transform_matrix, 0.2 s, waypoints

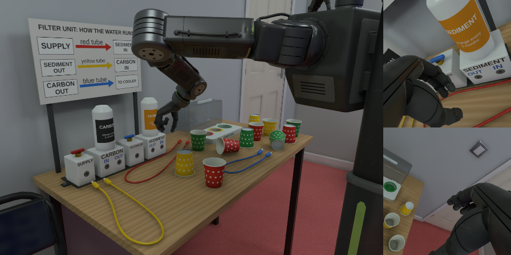R 380 -378 573, 0 0 -100, 100 0 0, 81, tips 13 -10 103, 18 89 104, 3 90 105, -11 90 102, -24 88 86. L 481 306 145, 7 -4 -100, -71 -70 -3, 23, tips 12 -21 105, 20 -57 105, 5 -57 105, -8 -34 56, -18 -33 50. Base. Camera -362 755 418, 80 -53 -27, -55 -84 1
right matrix: 0.000 1.000 -0.002 0.380 1.000 0.000 0.002 -0.378 0.002 -0.002 -1.000 0.573; gripper: 0.081; thumb: 0.013 -0.010 0.103; index: 0.018 0.089 0.104; middle: 0.003 0.090 0.105; ring: -0.011 0.090 0.102; little: -0.024 0.088 0.086
left matrix: 0.698 -0.712 0.072 0.481 -0.712 -0.701 -0.035 0.306 0.075 -0.026 -0.997 0.145; gripper: 0.023; thumb: 0.012 -0.021 0.105; index: 0.020 -0.057 0.105; middle: 0.005 -0.057 0.105; ring: -0.008 -0.034 0.056; little: -0.018 -0.033 0.050
base: 0.000 0.000 0.000

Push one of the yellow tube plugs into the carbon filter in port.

right matrix: 0.000 1.000 -0.001 0.380 1.000 0.000 0.002 -0.378 0.002 -0.001 -1.000 0.573
left matrix: 0.870 -0.484 0.097 0.468 -0.484 -0.875 -0.023 0.376 0.096 -0.027 -0.995 0.138; gripper: 0.024; index: 0.020 -0.058 0.105; ring: -0.009 -0.034 0.055
